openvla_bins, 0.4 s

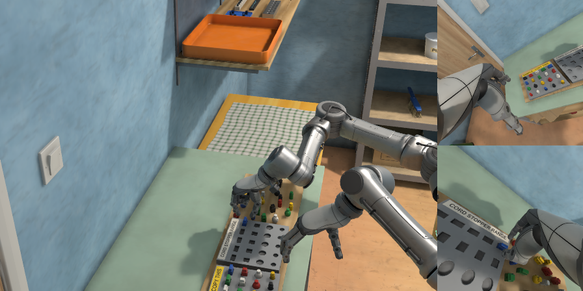R 84 214 1818, 1 86 51, -96 -14 26, 15, tips 15 29 134, 16 73 135, 7 47 75, -11 45 67. L 219 248 1339, 0 87 50, 100 1 -2, 104, tips 9 10 133, 25 -112 135, 6 -113 135, -11 -113 131. Base. Camera 1164, 1 -86 -50

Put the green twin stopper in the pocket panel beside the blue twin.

158 105 169 126 112 122 36 128 128 128 128 128 128 128 128 129 128 127 130 128 128 128 128 128 128 255 128 128 128 128 128 128 128 128 128 128 128 128 128 128 128
